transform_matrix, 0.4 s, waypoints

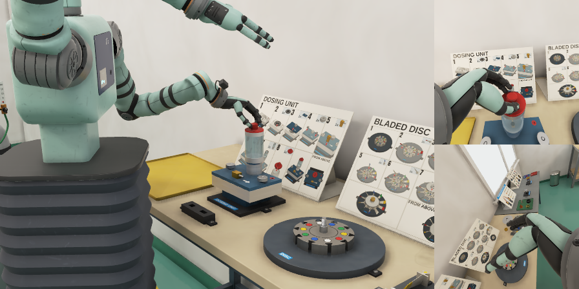R 405 -145 546, 61 66 -43, 57 -75 -33, 81, tips 13 -10 103, 18 89 104, 3 90 105. L 442 294 248, 55 -38 -75, -61 -79 -4, 30, tips 13 -18 104, 20 -60 105, 6 -61 105. Base. Camera 325 -1212 610, 0 96 -27, 100 -1 -2
right matrix: 0.541 0.574 0.614 0.405 0.046 -0.750 0.660 -0.145 0.840 -0.329 -0.432 0.546; gripper: 0.081; thumb: 0.013 -0.010 0.103; index: 0.018 0.089 0.104; middle: 0.003 0.090 0.105
left matrix: 0.574 -0.610 0.547 0.442 -0.479 -0.792 -0.379 0.294 0.664 -0.044 -0.746 0.248; gripper: 0.030; thumb: 0.013 -0.018 0.104; index: 0.020 -0.060 0.105; middle: 0.006 -0.061 0.105
base: 0.000 0.000 0.000

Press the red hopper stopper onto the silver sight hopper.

right matrix: 0.540 0.575 0.615 0.405 0.047 -0.750 0.660 -0.145 0.840 -0.328 -0.432 0.546
left matrix: 0.574 -0.609 0.547 0.432 -0.479 -0.792 -0.379 0.301 0.664 -0.044 -0.746 0.266; gripper: 0.032; thumb: 0.013 -0.017 0.104; index: 0.020 -0.062 0.105
